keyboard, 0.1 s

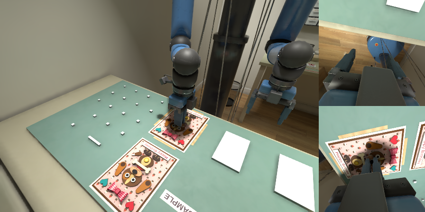R 78 386 435, 0 100 0, -60 0 -80, 11. L 391 369 453, 0 100 0, -80 0 59, 94. Base. Camera 423, 1 59 81, 100 -1 0

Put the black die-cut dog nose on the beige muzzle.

R> f1 z15
